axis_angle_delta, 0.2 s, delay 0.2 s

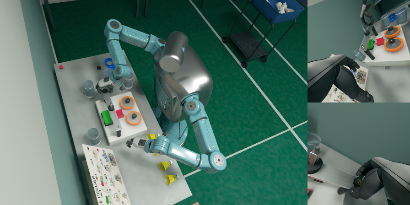R 500 -125 206, 0 -1 -100, 93 -36 0, 40, tips 15 19 124, 21 75 125, 4 74 125. L 443 297 222, 0 0 -100, -71 70 0, 85, tips 15 3 125, 21 -97 126, 4 -96 125. Base. Camera 657 614 1330, -31 -42 -85, -91 40 13

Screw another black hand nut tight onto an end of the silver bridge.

right position: -0.3 -0.3 0.0; rotation: 0.01 0.01 1.00 16.5; gripper: 4.1; thumb: 0.0 0.0 0.1; index: 0.0 0.0 0.0; middle: 0.0 0.0 0.1
left position: 0.0 0.0 0.0; gripper: 8.5; thumb: 0.0 0.0 0.0; index: 0.0 0.0 0.0; middle: 0.0 0.0 0.0
base: 0.0 0.0 0.0
